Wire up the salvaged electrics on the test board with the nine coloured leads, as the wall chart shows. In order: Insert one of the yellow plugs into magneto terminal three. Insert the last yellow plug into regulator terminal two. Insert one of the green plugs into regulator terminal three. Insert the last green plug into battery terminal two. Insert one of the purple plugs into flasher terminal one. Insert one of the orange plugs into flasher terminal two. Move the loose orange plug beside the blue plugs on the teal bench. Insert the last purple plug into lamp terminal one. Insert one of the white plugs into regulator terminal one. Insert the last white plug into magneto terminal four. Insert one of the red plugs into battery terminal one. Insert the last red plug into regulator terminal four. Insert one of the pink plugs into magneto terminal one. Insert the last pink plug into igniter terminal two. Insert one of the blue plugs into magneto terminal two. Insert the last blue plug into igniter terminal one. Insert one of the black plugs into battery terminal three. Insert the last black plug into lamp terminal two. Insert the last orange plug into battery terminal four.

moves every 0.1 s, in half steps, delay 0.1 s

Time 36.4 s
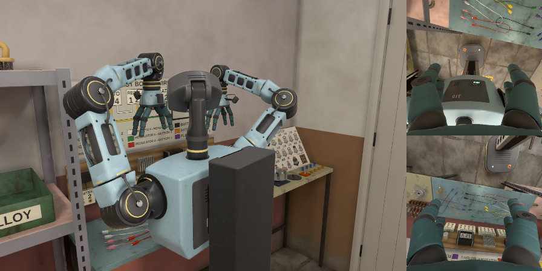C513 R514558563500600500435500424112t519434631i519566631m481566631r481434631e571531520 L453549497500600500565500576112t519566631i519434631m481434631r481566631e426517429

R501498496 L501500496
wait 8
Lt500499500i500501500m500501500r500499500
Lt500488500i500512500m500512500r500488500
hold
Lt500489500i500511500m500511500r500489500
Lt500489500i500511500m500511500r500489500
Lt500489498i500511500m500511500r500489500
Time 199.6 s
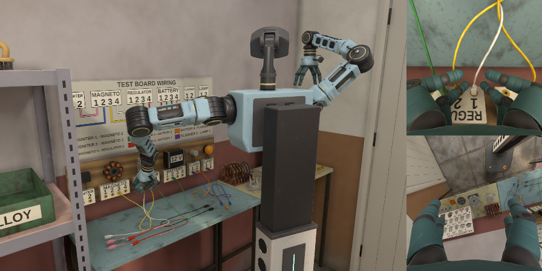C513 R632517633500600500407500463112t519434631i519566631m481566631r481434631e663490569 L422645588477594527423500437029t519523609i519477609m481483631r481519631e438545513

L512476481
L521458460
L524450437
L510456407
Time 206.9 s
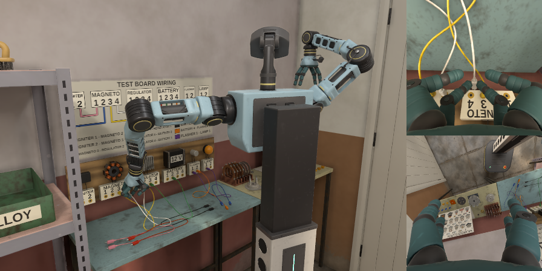C513 R632517633500600500407500463112t519434631i519566631m481566631r481434631e663490569 L412643570478594527423501436029t519523609i519477609m481489633r481511633e441539502

L498506514
hold
hold
hold
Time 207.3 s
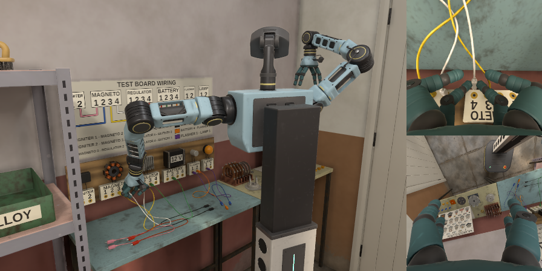C513 R632517633500600500407500463112t519434631i519566631m481566631r481434631e663490569 L412644572478594528423501436029t519523609i519477609m481489633r481511633e440540503

hold
L498496504
L495494507
L493492511498500500500
L491492511
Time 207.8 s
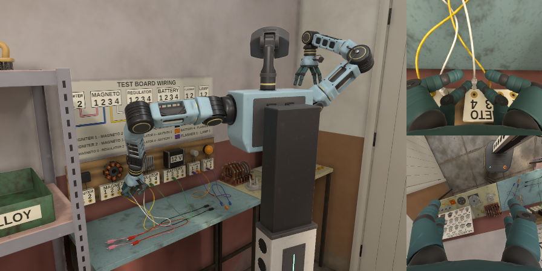C513 R632517633500600500407500463112t519434631i519566631m481566631r481434631e663490569 L411643573478594528423501436029t519523609i519477609m481489633r481511633e440540503

L490494513
L490494515
L490496515
L490498515
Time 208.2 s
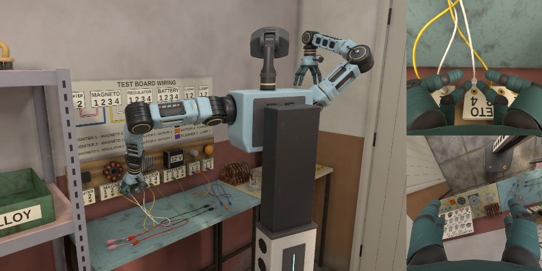C513 R632517633500600500407500463112t519434631i519566631m481566631r481434631e663490569 L409642575478594527423500436029t519523609i519477609m481489633r481511633e440541505

L488498513
L488500513
L490500513
L490502513
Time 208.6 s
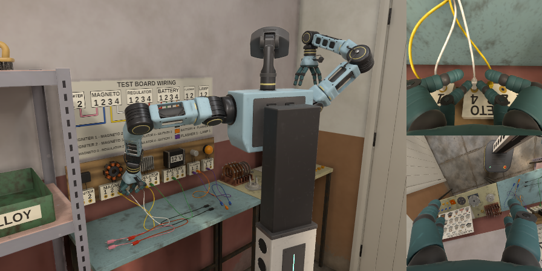C513 R632517633500600500407500463112t519434631i519566631m481566631r481434631e663490569 L408642577478594526423500436029t519523609i519477609m481489633r481511633e439542507

L488502515
L488502515
L488502517
L488502515
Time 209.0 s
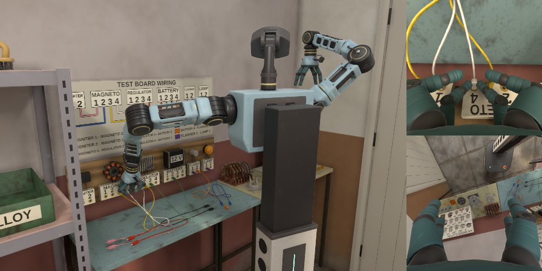C513 R632517633500600500407500463112t519434631i519566631m481566631r481434631e663490569 L406643578478594526423500436029t519523609i519477609m481489633r481511633e439543508

L488502515
hold
hold
L497502506
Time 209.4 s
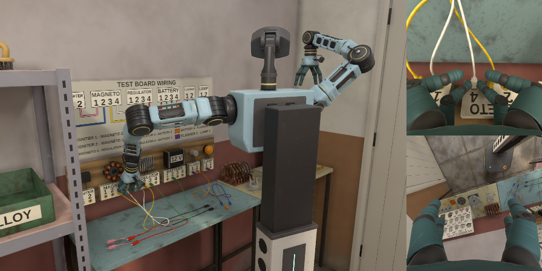C513 R632517633500600500407500463112t519434631i519566631m481566631r481434631e663490569 L405643580478594526423500436029t519523609i519477609m481489633r481511633e439544510

L498502504
L500500502
hold
hold
hold
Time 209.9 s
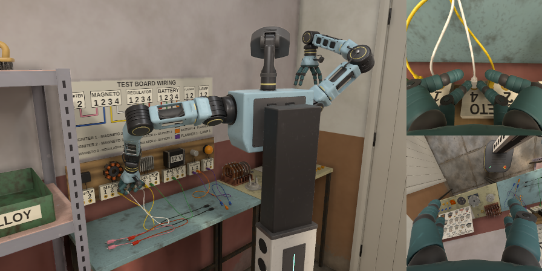C513 R632517633500600500407500463112t519434631i519566631m481566631r481434631e663490569 L405643580478594527423500436029t519523609i519477609m481489633r481511633e439543509

hold
Lm500490500r500510500
hold
Lm500491499r500509499
Lm500494499r500506499
Lm500500499
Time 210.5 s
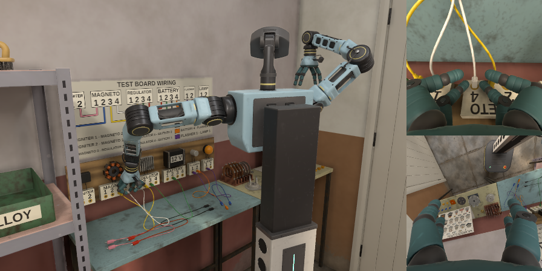C513 R632517633500600500407500463112t519434631i519566631m481566631r481434631e663490569 L405643580478594527423500436029t519523609i519477609m481481633r481518633e439543510

Lm500502500r500502500
Lr500501501
Lm500502501r500499503
Lr500496502
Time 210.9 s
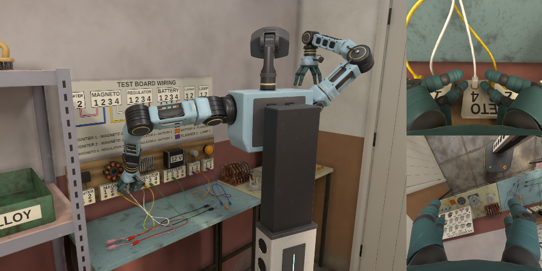C513 R632517633500600500407500463112t519434631i519566631m481566631r481434631e663490569 L405643580478594527423500436029t519523609i519477609m481482632r481519632e439543510

Lr500495502
hold
L502500498m500500499r500500499
Lr500503498
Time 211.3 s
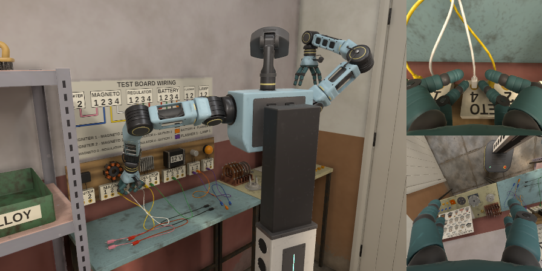C513 R632517633500600500407500463112t519434631i519566631m481566631r481434631e663490569 L405643580478594527423500436029t519523609i519477609m481482632r481514634e439543509

Lr500504498
L505492495r500503498
L509482489
L522468473500498500500
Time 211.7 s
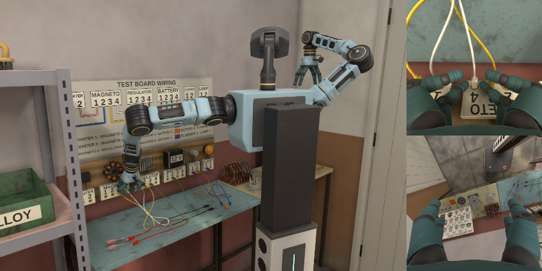C513 R632517633500600500407500463112t519434631i519566631m481566631r481434631e663490569 L406642580478594527423500436029t519523609i519477609m481482632r481518631e439543509

L534454452500494500500
L549452430500484500500
L556464410500466500500
L559480405500448500500
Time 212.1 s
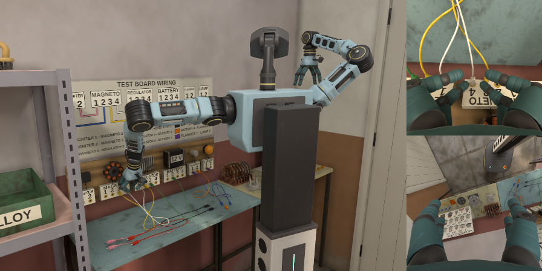C513 R632517633500600500407500463112t519434631i519566631m481566631r481434631e663490569 L412636570476594525428500431029t519523609i519477609m481482632r481518631e442536499

L557492404500436500500e531472446
L552500412500428500500
L547502419500424500500
L542504425500422500500
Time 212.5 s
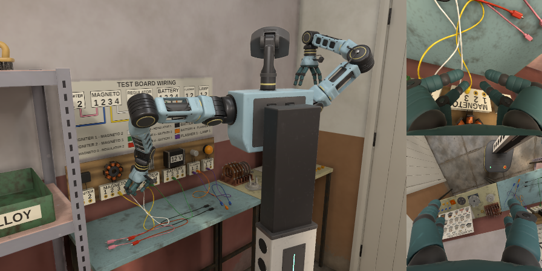C513 R632517633500600500407500463112t519434631i519566631m481566631r481434631e663490569 L420635556468594515458500409029t519523609i519477609m481482632r481518631e447532492

L539504428500422500500
L535508432500422500500
L533510432500420500500
L527516429500420500500e505506493
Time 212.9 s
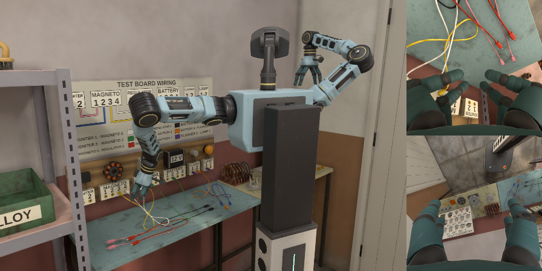C513 R632517633500600500407500463112t519434631i519566631m481566631r481434631e663490569 L425636546465594502494500400029t519523609i519477609m481482632r481518631e448531489

L521524428500422500500e503508494
L508542435500424500500e493520507
L493566447500428500500
L482584465500436500500
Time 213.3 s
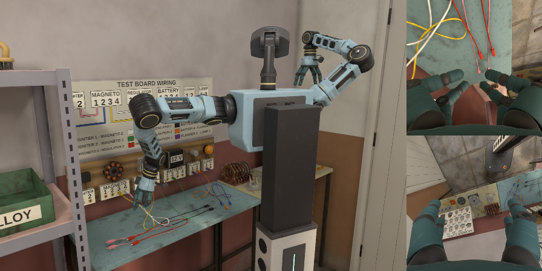C513 R632517633500600500407500463112t519434631i519566631m481566631r481434631e663490569 L428640534467594488536500407029t519523609i519477609m481482632r481518631e449533489

L480592479498448500500
L485582490498464500500
L492564497
L498540500
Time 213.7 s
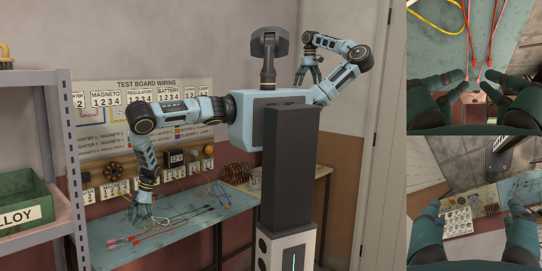C513 R632517633500600500407500463112t519434631i519566631m481566631r481434631e663490569 L425654531472594479560500420029t519523609i519477609m481482632r481518631e443539498

L502522500
L502510498
hold
hold
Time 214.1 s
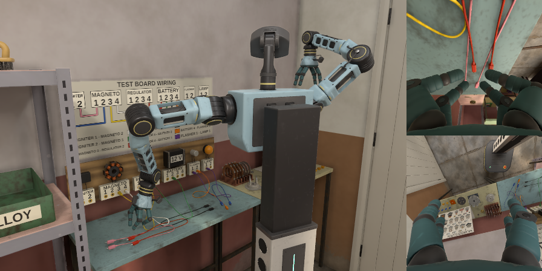C513 R632517633500600500407500463112t519434631i519566631m481566631r481434631e663490569 L425658531472594478561500421029t519523609i519477609m481482632r481518631e441542503

hold
L500504500
L502510500502498500500
L502520498502496500500
L502528498502492500500
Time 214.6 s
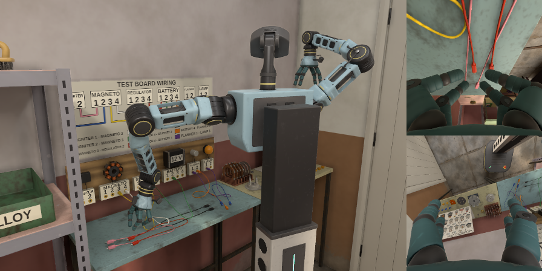C513 R632517633500600500407500463112t519434631i519566631m481566631r481434631e663490569 L424659531472594478561500421029t519523609i519477609m481482632r481518631e441542503

L502538498500492500500
L502542500500492500500
L502542500
L502536500
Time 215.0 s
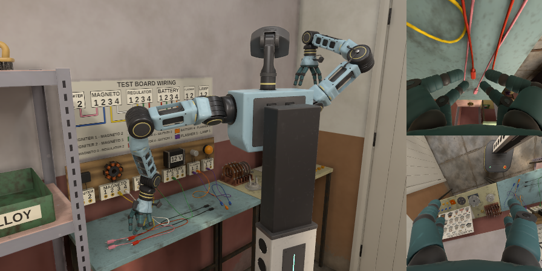C513 R632517633500600500407500463112t519434631i519566631m481566631r481434631e663490569 L425665531473594477565500424029t519523609i519477609m481482632r481518631e439546509

L502528500
L502518498
L502510498
hold
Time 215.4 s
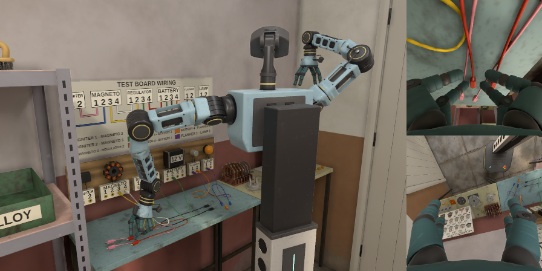C513 R632517633500600500407500463112t519434631i519566631m481566631r481434631e663490569 L425670531473594477566500424029t519523609i519477609m481482632r481518631e439549512

L502502500
hold
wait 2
Lm500509500r500490500
hold
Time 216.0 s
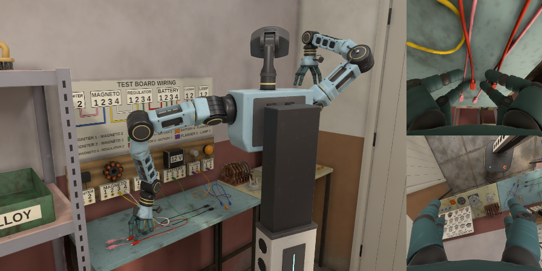C513 R632517633500600500407500463112t519434631i519566631m481566631r481434631e663490569 L425670531473594477565500424029t519523609i519477609m481483632r481518631e438549513

L500500498
Lm500506499r500494499
L500500498m500510497r500490498
Lm500513496r500487497
Lm500516494r500486496
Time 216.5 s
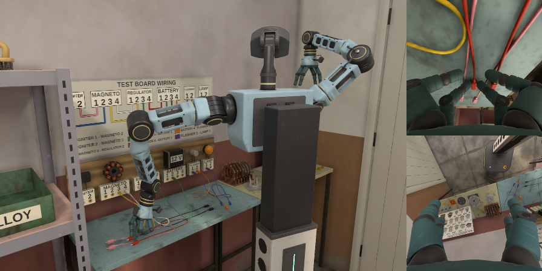C513 R632517633500600500407500463112t519434631i519566631m481566631r481434631e663490569 L425670531473594477565500424029t519523609i519477609m481488633r481511633e438549512

Lm500518493r500484494
Lm500518492r500482492
Lm500518492
hold
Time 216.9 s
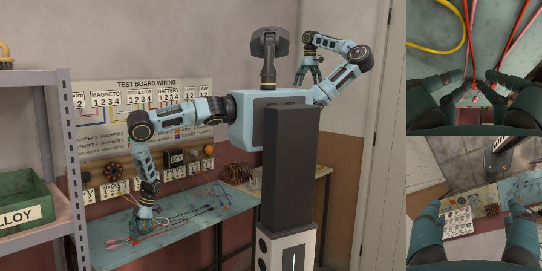C513 R632517633500600500407500463112t519434631i519566631m481566631r481434631e663490569 L425670531473594477565500424029t519523609i519477609m481489633r481511633e439549512

hold
L500486498
L502470502
L514446518502508500500
L527432538502518500500
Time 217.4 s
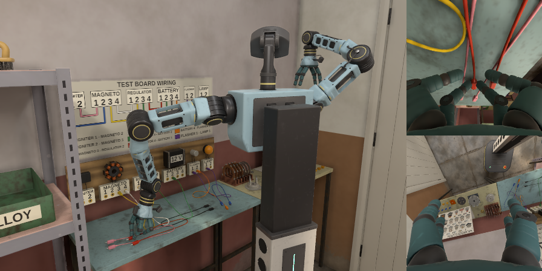C513 R632517633500600500407500463112t519434631i519566631m481566631r481434631e663490569 L425669531473594477565500424029t519523609i519477609m481489633r481511633e439548511

L546428562500534500500
L562436583500546500500
L569448593500558500500
L570460598500564500500
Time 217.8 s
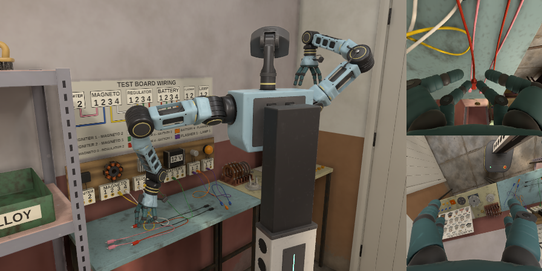C513 R632517633500600500407500463112t519434631i519566631m481566631r481434631e663490569 L431658539471594482554500416029t519523609i519477609m481489633r481511633e440544506

L568466595500568500500
L567470591500570500500
L565472587502572500500
L564474583502574500500
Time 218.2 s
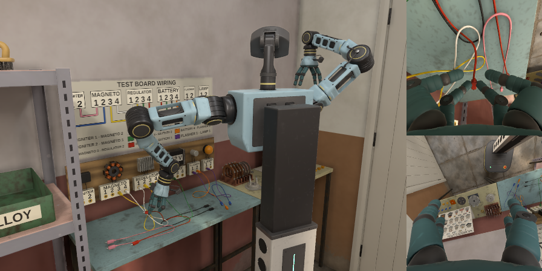C513 R632517633500600500407500463112t519434631i519566631m481566631r481434631e663490569 L441652554466594493521500402029t519523609i519477609m481489633r481511633e439546510

L560474582502574500500
L558474584502574500500
L558474586500574500500
L555474590500572500500
